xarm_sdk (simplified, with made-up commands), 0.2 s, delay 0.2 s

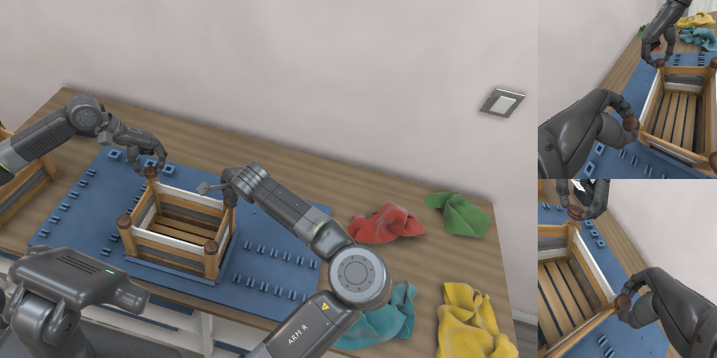R 537 -86 197, -1 3 -100, 87 49 1, 28, tips 14 24 124, 24 67 126, 6 67 125, -10 43 56, -22 41 51. L 541 141 221, -19 -19 -96, -69 72 -1, 28, tips 15 -24 125, 24 -67 125, 6 -68 126, -10 -43 56, -22 -42 51. Base. Camera -29 -242 1003, 64 7 -77, 24 -96 11
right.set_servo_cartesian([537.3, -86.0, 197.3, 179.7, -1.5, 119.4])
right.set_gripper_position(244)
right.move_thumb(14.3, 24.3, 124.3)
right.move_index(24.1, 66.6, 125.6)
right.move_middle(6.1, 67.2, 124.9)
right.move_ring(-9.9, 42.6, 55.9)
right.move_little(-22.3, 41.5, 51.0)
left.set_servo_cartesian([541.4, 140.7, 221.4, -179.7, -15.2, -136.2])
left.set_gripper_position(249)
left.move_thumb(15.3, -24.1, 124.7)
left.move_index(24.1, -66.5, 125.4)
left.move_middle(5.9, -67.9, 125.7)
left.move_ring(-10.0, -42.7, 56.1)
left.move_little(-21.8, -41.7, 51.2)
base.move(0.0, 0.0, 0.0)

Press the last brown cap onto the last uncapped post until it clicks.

right.set_servo_cartesian([538.0, -86.5, 196.1, 179.7, -1.5, 119.4])
right.set_gripper_position(109)
right.move_thumb(15.3, 37.1, 121.4)
right.move_index(22.9, 60.2, 123.5)
right.move_middle(6.1, 61.7, 123.1)
right.move_ring(-10.0, 42.7, 55.8)
right.move_little(-22.0, 41.5, 50.9)
left.set_servo_cartesian([540.6, 142.6, 211.1, -180.4, -15.2, -135.5])
left.set_gripper_position(118)
left.move_thumb(16.2, -36.5, 122.3)
left.move_index(23.2, -61.3, 124.2)
left.move_middle(5.8, -60.9, 123.6)
left.move_ring(-10.4, -42.2, 56.5)
left.move_little(-21.2, -40.9, 52.0)
base.move(0.0, -0.1, 0.0)
